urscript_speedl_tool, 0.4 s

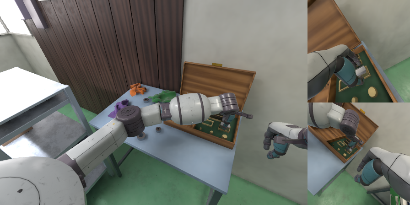R 394 499 311, -1 100 0, 29 0 96, 5, tips 21 40 154, 24 77 155, 9 54 93. L 377 646 591, 1 100 0, -51 0 -86, 44, tips 21 -26 153, 30 -90 155, 6 -90 154. Base. Camera 1554, -5 61 79, 100 8 0

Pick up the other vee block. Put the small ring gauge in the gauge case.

speedl(in_tool([0.000, 0.000, 0.000, 0.00, 0.00, 0.00]), a=5) # right
rq_move(244) # right
set_thumb([0.000, 0.000, 0.000]) # right
set_index([0.000, 0.000, 0.000]) # right
set_middle([0.000, 0.000, 0.000]) # right
speedl(in_tool([-0.015, 0.011, -0.100, -0.01, 0.01, 0.04]), a=5) # left
rq_move(162) # left
set_thumb([0.000, 0.000, 0.000]) # left
set_index([0.000, 0.000, 0.000]) # left
set_middle([0.000, 0.000, 0.000]) # left
set_base([0.000, 0.000, 0.000])
